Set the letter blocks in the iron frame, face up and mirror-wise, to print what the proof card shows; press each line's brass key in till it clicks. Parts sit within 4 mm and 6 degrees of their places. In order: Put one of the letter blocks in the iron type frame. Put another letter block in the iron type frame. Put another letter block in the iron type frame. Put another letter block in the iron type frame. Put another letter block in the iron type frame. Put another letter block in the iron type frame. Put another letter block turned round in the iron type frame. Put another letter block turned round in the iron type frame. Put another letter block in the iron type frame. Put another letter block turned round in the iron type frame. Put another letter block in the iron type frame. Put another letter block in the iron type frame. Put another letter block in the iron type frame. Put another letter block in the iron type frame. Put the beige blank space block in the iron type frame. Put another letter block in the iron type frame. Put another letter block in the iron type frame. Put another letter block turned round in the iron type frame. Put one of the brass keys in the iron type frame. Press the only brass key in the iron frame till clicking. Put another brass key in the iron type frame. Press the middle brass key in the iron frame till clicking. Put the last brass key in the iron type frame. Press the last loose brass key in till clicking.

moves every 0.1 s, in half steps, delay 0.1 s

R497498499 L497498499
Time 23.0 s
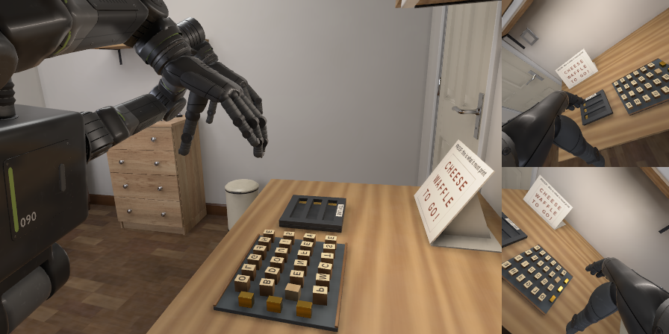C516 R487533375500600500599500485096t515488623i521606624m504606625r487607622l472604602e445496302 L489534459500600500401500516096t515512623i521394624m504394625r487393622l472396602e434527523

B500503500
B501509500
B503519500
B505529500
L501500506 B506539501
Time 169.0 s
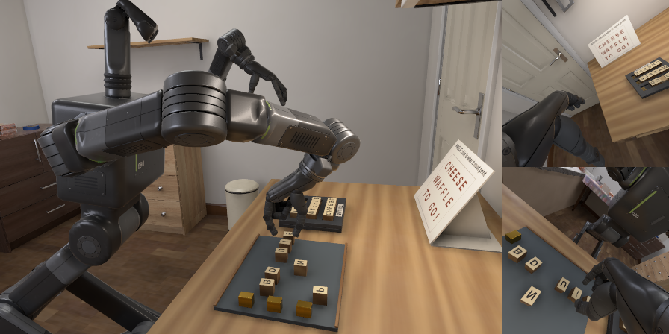C516 R514590417500600500405500532018t515524624i515570625m506543574r490540566l479539560e477519376 L512534539500600500401500515096t515512623i521394624m504394625r487393622l472396602e457527602

R497500499500500500500
hold
hold
hold
R497512499
R497526499500502500500
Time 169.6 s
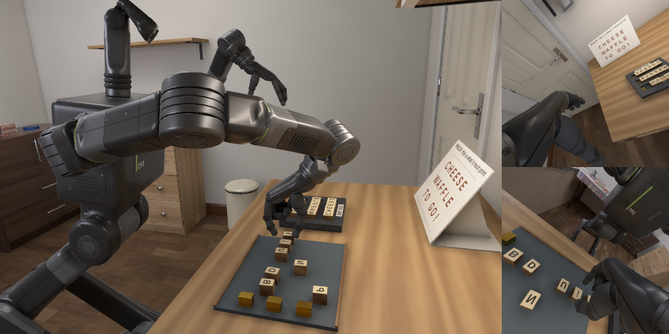C516 R514590417500600500406500533018t515524624i515570625m506543574r490540566l479539560e477519376 L512534539500600500401500515096t515512623i521394624m504394625r487393622l472396602e457527602

R497530499
R499522498t500503500i500497500
R499510498t500505500i500495500
hold
Rt500501500i500499500
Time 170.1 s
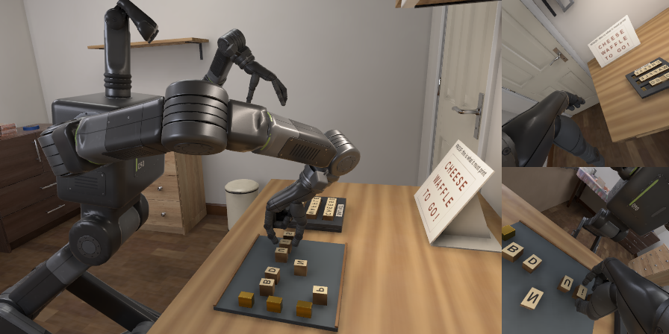C516 R514596417500600500406500534013t515527624i516567626m506543574r490540566l479539560e478522376 L512534539500600500401500515096t515512623i521394624m504394625r487393622l472396602e457527602

Rt501509498i501491498m500500499r500501499l500500499
Rt501518494i502482494m500500497r500500497l500500497
R497496499t502525491i503475490
R497486499t502522492i503477491m500500497r500500497
R497470499500496500500t502521493i504478492m500500497r500500497l501501498
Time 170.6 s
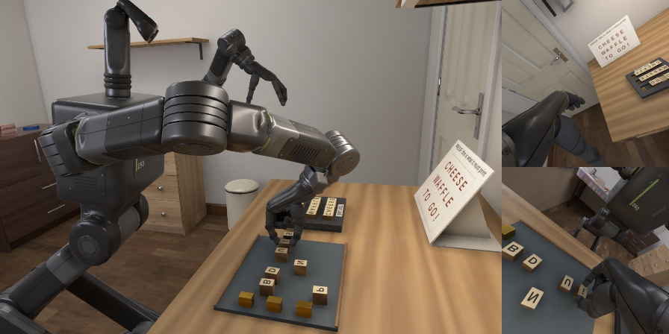C516 R514596417500600500406500534008t515531624i515564625m506543571r491540563l479539557e478522376 L512534539500600500401500515096t515512623i521394624m504394625r487393622l472396602e457527602

R501452506500482500500t502520493i504480493m500500497l501501498
R504444518500464500500t501519494i503481494m500500497r500500497l501501498
R509456533500440500500t501517494i502483494m500500497r500500497l500500498
R512476545500420500500t501516495m500500497l500500498
R513490551500402500500t502514496i503485495m500500497r499501498l500500498e532488589
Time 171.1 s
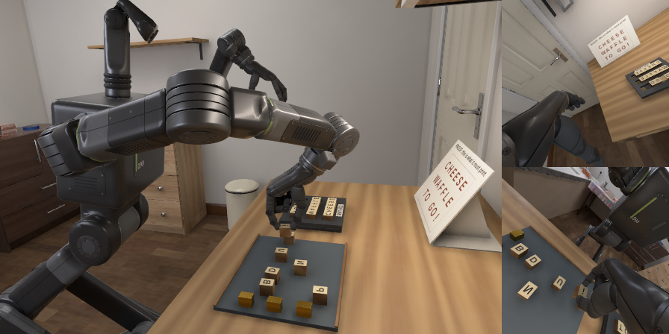C516 R516586421500600500400500508008t515531624i515564625m507543566r491540559l479540554e481517385 L512534539500600500401500515096t515512623i521394624m504394625r487393622l472396602e457527602

R513494551500390500500t501513496i502486496m500501498l500501498
R513494551499384498500i502487496m500501498r499501499
R512496554500382500500t501512496r500501499l500501499
R514498558500384500500t501512497i502488496m500501499r500501499
R517498565500384500500t501511497l500501499
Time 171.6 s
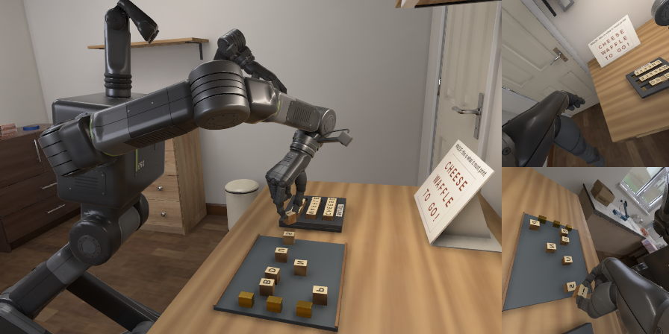C516 R519585434500600500431500427009t515530624i515564625m507544563r490541557l478541552e486514402 L512534539500600500401500515096t515512623i521394624m504394625r487393622l472396602e457527602

R522498576499384498500t501512496i502487496r500501499e503480563
R524498588499382498500t501514496r500502499e498482558
R527498600500382500500t501516495i502485495e509516542
R527500605500384500500t502517495i503484495e518556520
R530500607502384499500e522582505
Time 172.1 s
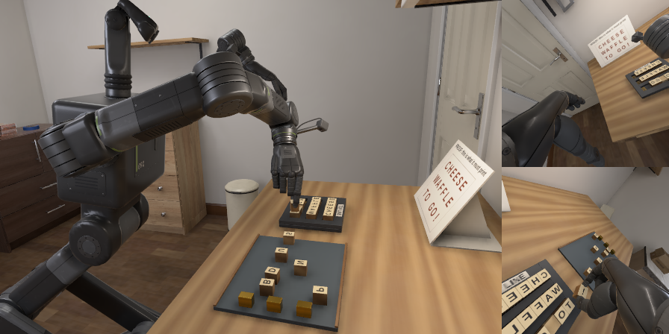C516 R525585454500600499518499402009t515530624i515564625m507545563r490543556l478542551e488516412 L512534539500600500401500515096t515512623i521394624m504394625r487393622l472396602e457527602

R531500605502384499500e519584502
R527500596502392499500t501516495e511558499
R521504578502404499500e505528496
R515510555501422497500
R509514533502440499500
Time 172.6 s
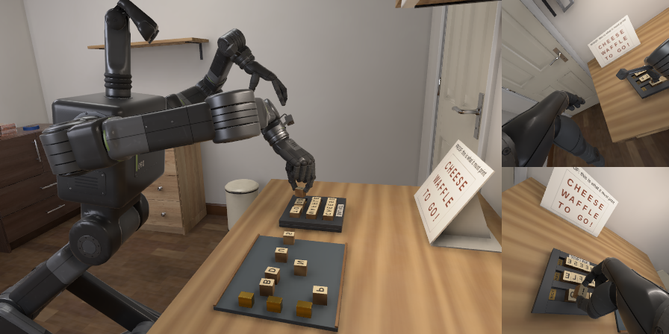C516 R532586476499600499586500449009t515530624i516564625m507545563r490543556l478542551e490527412 L512534539500600500401500515096t515512623i521394624m504394625r487393622l472396602e457527602

R504510514502466499500
hold
R499500498
R497498499502500499500
hold
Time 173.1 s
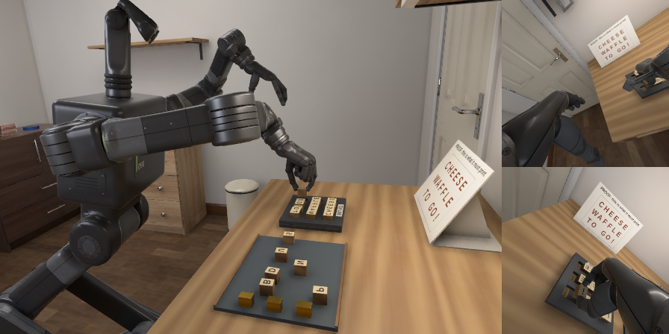C516 R533588479500600500595500469009t515530624i516564625m507545563r490543556l478542551e490527410 L512534539500600500401500515096t515512623i521394624m504394625r487393622l472396602e457527602

hold
R499512498
R499526498
R499534498
R496526497t503515495i502485495
R496518495
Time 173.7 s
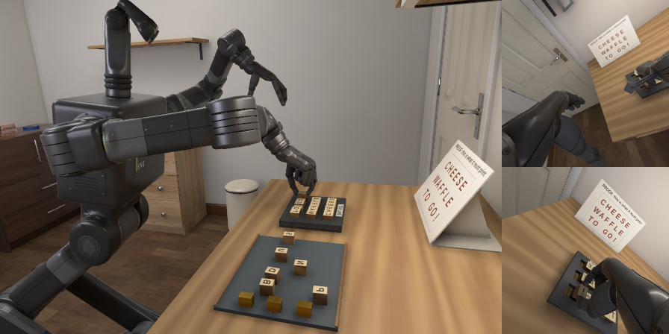C516 R533593479500600500595500468009t515530624i516564625m507545563r490543556l478542551e491530411 L512534539500600500401500515096t515512623i521394624m504394625r487393622l472396602e457527602

R496510491t501512497i501488497
R497506493t499504499i500496499
R496500495t499499500i500501500
Rt499499500
Rt499498500i500502500
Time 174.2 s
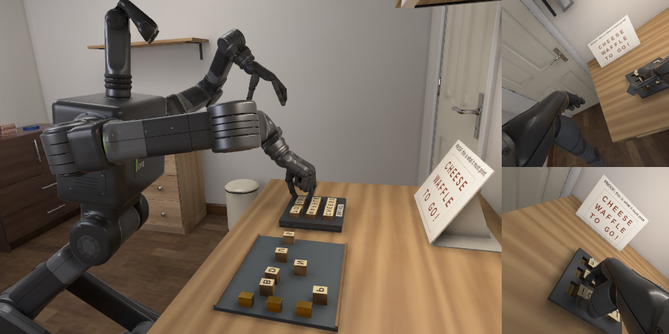C516 R533595478500600500595500468011t516529624i516566625m507545563r490543556l478542551e491531410 L512534539500600500401500515096t515512623i521394624m504394625r487393622l472396602e457527602

hold
Ri500501500
Rt500499500m500500501
Rt500498500i500501500m500499505r500499502l500499501
Rm500498507r500498506l501498505
Rt500498500m500498508r500498504l500498504
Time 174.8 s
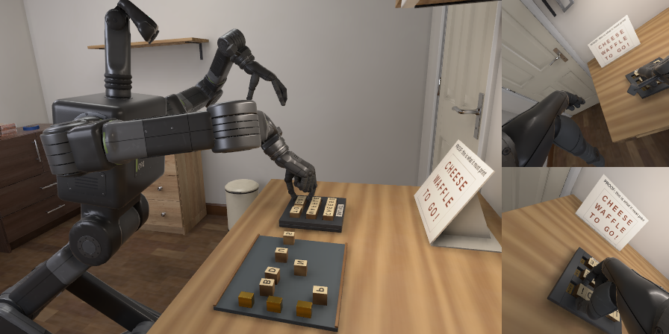C516 R532595478500600500595500468014t515527624i516567625m507544566r490543557l478542551e491531410 L512534539500600500401500515096t515512623i521394624m504394625r487393622l472396602e457527602

Ri499501500m500500503r500498507l501498506
Rm500500502
Rm500500502l501499503
Rm500500502
Rm500500502l500500501
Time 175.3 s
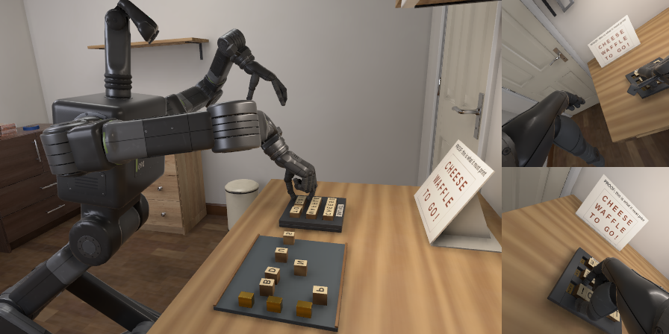C516 R532595478500600500595500468015t515525624i515568625m507543573r490540565l479539559e491531410 L512534539500600500401500515096t515512623i521394624m504394625r487393622l472396602e457527602

Rm500501501
hold
R499486498
R498470496t500499500i500501500
R495458480r500500501
R491456458m499500501
R488468422
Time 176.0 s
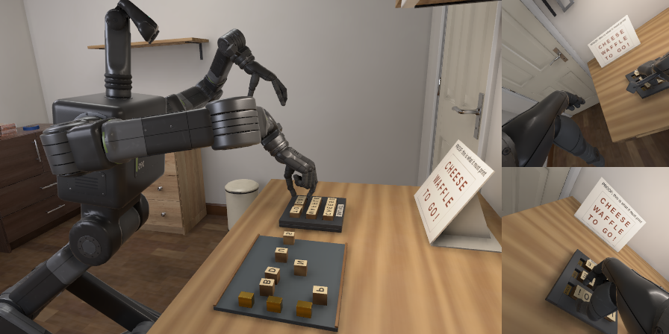C516 R532590477500600500595500468017t515525624i515569625m507544573r490540565l479539559e490527406 L512534539500600500401500515096t515512623i521394624m504394625r487393622l472396602e457527602

R485480392
R482494376
R481498370
R479498371
R481498370
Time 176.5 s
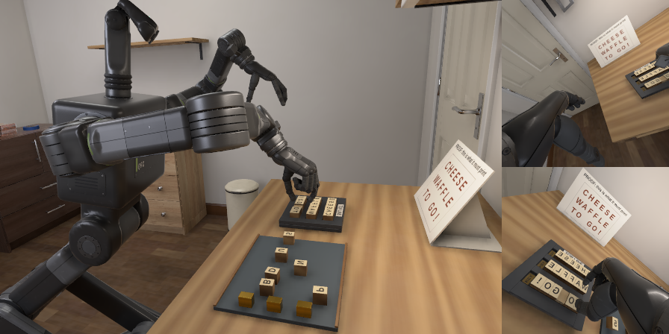C516 R529587451501600500595500468017t515524624i515569625m506543574r490540566l479539559e482525381 L512534539500600500401500515096t515512623i521394624m504394625r487393622l472396602e457527602

R481498370
R481498370
R480498368
R480498368
R481498370
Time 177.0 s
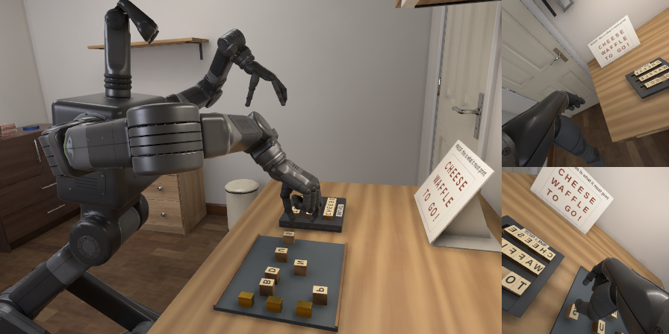C516 R525587421500600500595500469017t515524624i515569625m506543574r490540566l479539559e463527356 L512534539500600500401500515096t515512623i521394624m504394625r487393622l472396602e457527602

R481498370
R480498368
R480498368
R480498368e396514452
R479498371e401510462
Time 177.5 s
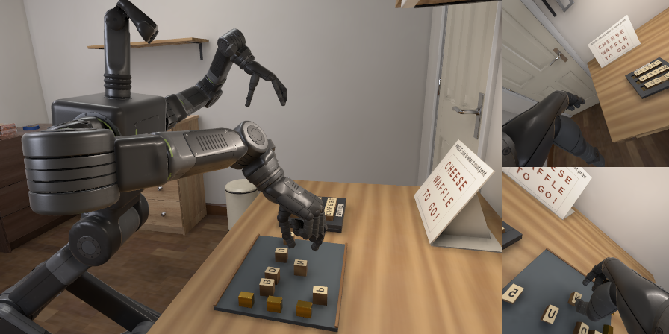C516 R520587391500600500595500469017t515524624i515569625m506543574r490540566l479539559e439531341 L512534539500600500401500515096t515512623i521394624m504394625r487393622l472396602e457527602

R483502382
R485506401
R489516428
R494518454
R497514479
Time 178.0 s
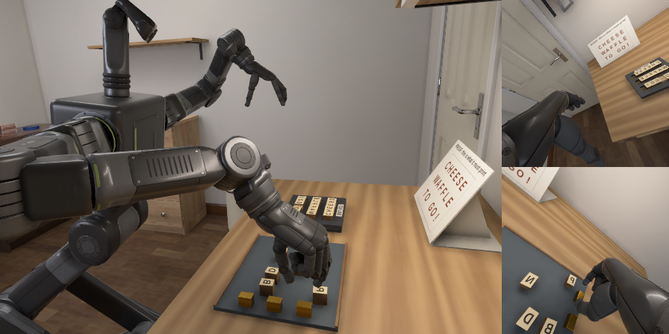C516 R517589368500600500595500468017t515524624i515569625m506543574r490540566l479539559e424534336 L512534539500600500401500515096t515512623i521394624m504394625r487393622l472396602e457527602

hold
R499500498
hold
hold
R498514501500502500500
R498530501
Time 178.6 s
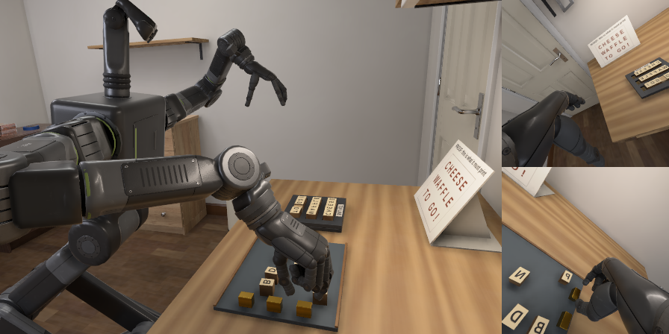C516 R517591366500600500595500468017t515524624i515569625m506543574r490540566l479539559e423534336 L512534539500600500401500515096t515512623i521394624m504394625r487393622l472396602e457527602

R496534502500502500500
R498524501
R498510501
hold
R498500501
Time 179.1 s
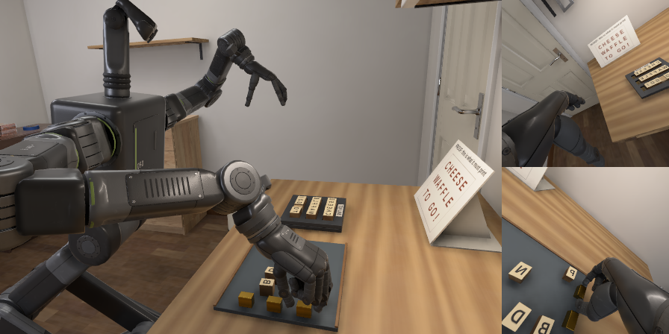C516 R517596366500600500595500467017t515524624i515569625m506543574r490540566l479539559e424535336 L512534539500600500401500515096t515512623i521394624m504394625r487393622l472396602e457527602

Rt500502500i500498500
Rt500504500i500495500
R500498500
Rt500503501i500495500
Rt500499501i500499500
Rt501511497i501488496m500500499r500500499l500500499
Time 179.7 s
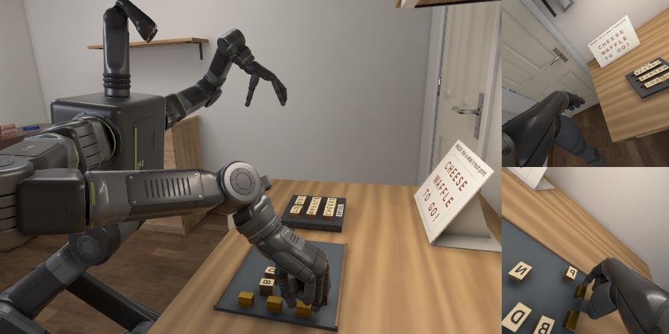C516 R517596366500600500595500467012t515528625i515565626m506543574r490540566l479539559e424535336 L512534539500600500401500515096t515512623i521394624m504394625r487393622l472396602e457527602

R498496501t503522492i504478491m500500497r500500497l500500497
R498484501t503523492i504478492l501500497
R499466503t502521493m500500497r500500497
R502448510m500500497r500500497l501501498
R507438525m500500497l501501498
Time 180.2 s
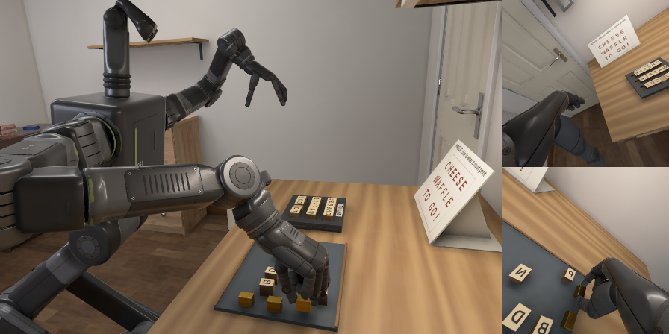C516 R517592366500600500594500467008t515530624i517563625m506544570r490540562l479539556e424535336 L512534539500600500401500515096t515512623i521394624m504394625r487393622l472396602e457527602

R518450558t502519494i501481493m500500497r500500497l500500498
R529470590t503517494i501483494m500500497r500500497l500500498e574474521
R536490611t503516495i501484495m500500497l500500498e597470534
R540496618t503515495i502485495m500500497r500501498l500501498e606474543
R540496618t502514496i502486496m500500497
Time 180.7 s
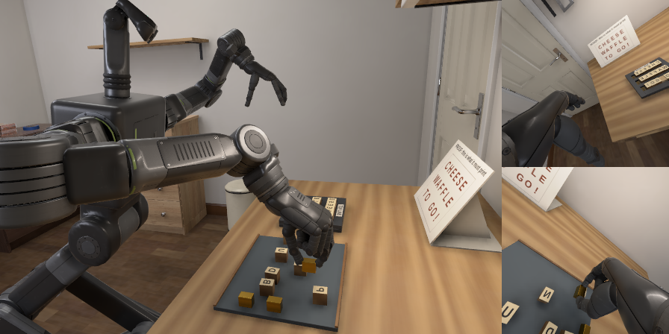C516 R524585386500600500595500467009t515530624i516563625m506544565r491540558l479540552e440529342 L512534539500600500401500515096t515512623i521394624m504394625r487393622l472396602e457527602

R537498617t501512497i502487496m500501498r499501499l500501499
R538496619t501511497i502488496r499501499l500501499
R538498619
R537498617t501511497i501490497r500501499l500501499
R536496616i501489497r500501499e586488586
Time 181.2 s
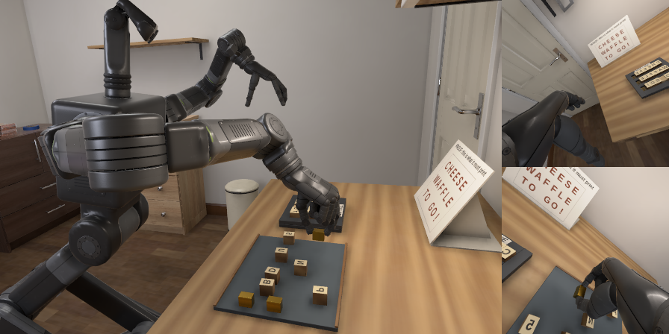C516 R533585413500600500594500467010t516529624i516563625m506545563r490541557l478541551e464527357 L512534539500600500401500515096t515512623i521394624m504394625r487393622l472396602e457527602

R535498618500498500500t501512497r500502499e580486591
R536498616e573490596
R537498617
R539498616
R537498617t500510498i502489497
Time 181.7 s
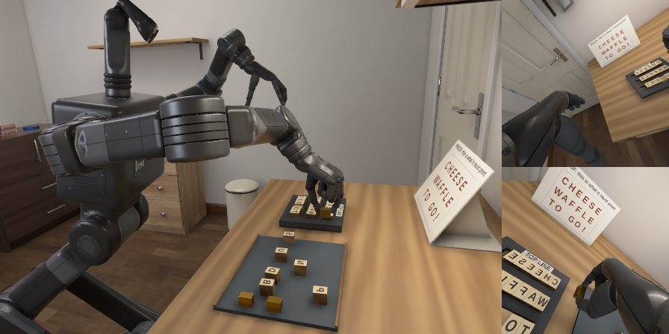C516 R542586441499600500595500468010t516529624i515563625m506545563r490543556l478542551e481525379 L512534539500600500401500515096t515512623i521394624m504394625r487393622l472396602e457527602

R537496617t500509498i502490497
R536496616
R535498614t501508498i501491498
R532500602
R528504588e515524594
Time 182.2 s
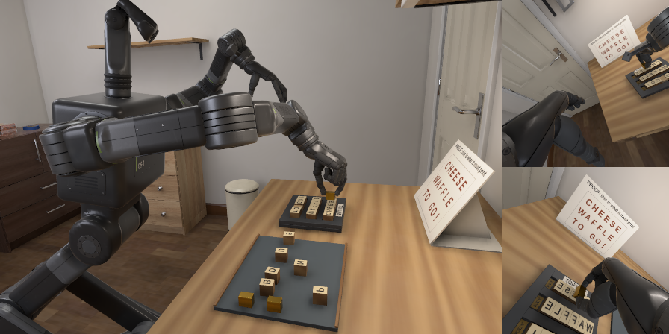C516 R551586467499600500595501468010t515529624i515563625m506545563r490543556l478542551e490527406 L512534539500600500401500515096t515512623i521394624m504394625r487393622l472396602e457527602

R519508560501498497500t500507498i501492498e510534564
R511514537t500506498i501494498e506534541
R504508514t500504499i501495498m500500501r500500501l500500501e502520519
Rm500500502r500499502l501499502
Rt501507498i501493498
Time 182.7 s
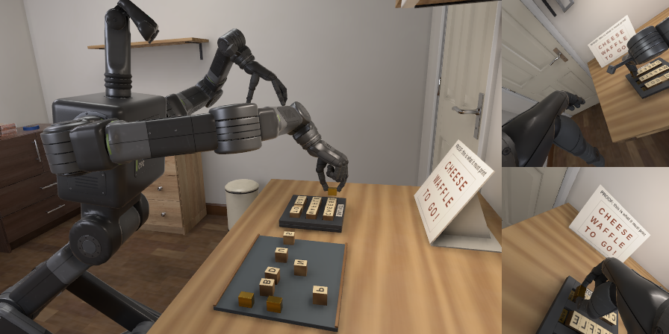C516 R554588476500600500595500469011t515528624i516563625m506544564r490543557l478542551e491533415 L512534539500600500401500515096t515512623i521394624m504394625r487393622l472396602e457526602

Rt501513497i501488497
Rt501517495i502484495m500500499r500500499l500500499
R499506498t502518495i503483494l500501499
R499518498t501516495r500501498e502530504
R499530498500502500500t501515496i502485495m500501499e502540504
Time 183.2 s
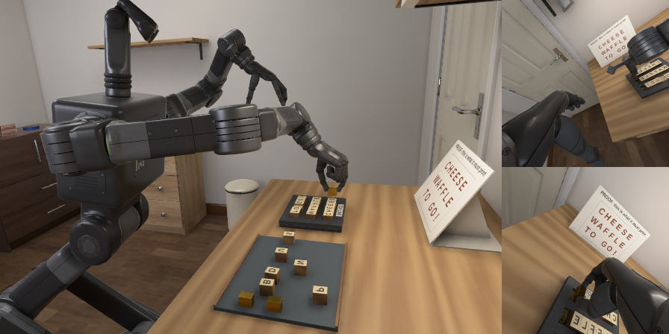C516 R554590476500600500595500469009t515530624i516563625m506544564r490542557l478542551e491534415 L512534539500600500401500515096t515512623i521394624m504394625r487393622l472396602e457526602

R497530499t501514496i501486496e502536504
R497522499
R497512499t501513496i502487496
R497506499t501506498i501493498
Rt500500501i500500499
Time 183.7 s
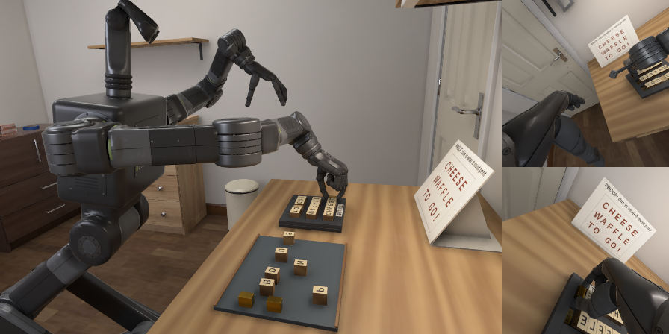C516 R554595477500600500595500468010t515529624i515563625m506545563r490543556l478542551e491539415 L512534539500600500401500515096t515512623i521394624m504394625r487393622l472396602e457527602

R496500500t500499500i500501500
Rt500499500i500502500
Rt500498499i500502500
Ri500502500
Rt500498500
